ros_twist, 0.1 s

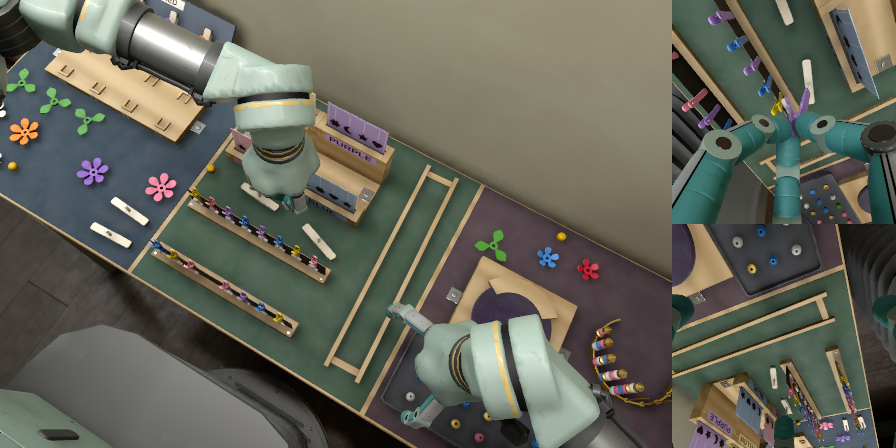R 365 -219 199, 6 17 -98, -62 78 9, 135, tips 0 -76 146, 65 37 147, -65 38 146. L 463 60 199, -1 1 -100, 100 1 -1, 3, tips 0 18 144, 4 1 145, -6 1 144. Base. Camera 224 -139 897, 32 16 -93, 51 -86 3

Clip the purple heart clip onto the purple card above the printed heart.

right_twist: {linear: {x: 0.000, y: 0.000, z: 0.000}, angular: {x: 0.00, y: 0.00, z: 0.00}}
right_gripper: {position: 0.135}
right_thumb: {thumb_x: 0.000, thumb_y: 0.000, thumb_z: 0.000}
right_index: {index_x: 0.000, index_y: 0.000, index_z: 0.000}
right_middle: {middle_x: 0.000, middle_y: 0.000, middle_z: 0.000}
left_twist: {linear: {x: 0.217, y: -0.094, z: 0.061}, angular: {x: 0.02, y: -0.01, z: 0.08}}
left_gripper: {position: 0.025}
left_thumb: {thumb_x: 0.000, thumb_y: 0.000, thumb_z: 0.000}
left_index: {index_x: 0.000, index_y: 0.000, index_z: 0.000}
left_middle: {middle_x: 0.000, middle_y: 0.000, middle_z: 0.000}
cmd_vel: {linear: {x: 0.000, y: 0.000}, angular: {z: 0.00}}
